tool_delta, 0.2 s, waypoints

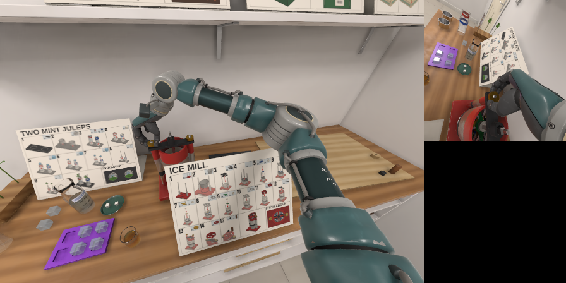R -216 307 395, 1 100 0, -98 1 21, 20, tips 16 29 124, 24 62 125, 6 65 126, -10 40 59, -21 39 54. Base. Head -14 37. Camera 573, 0 61 79, 100 0 0

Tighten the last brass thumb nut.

R499501499499500551485t500520494i498490497m500488495r500501498l500500499 B500500500
